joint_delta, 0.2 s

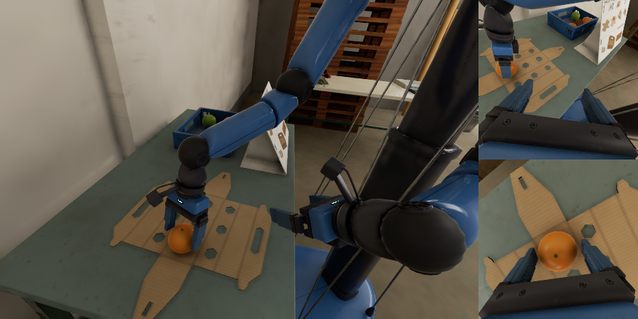R joints -17 26 50 5 -62 160, 599 -39 49, 21 15 -97, 57 -82 0, 86. L joints 11 -12 109 55 -99 92, 373 86 197, 7 -81 -58, -100 -9 0, 94. Torso joints 842. Base. Camera 622 340 521, -33 -77 -54, -93 35 7

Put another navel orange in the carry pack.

R506495587486398515495 L500501499500500500500 B500500500
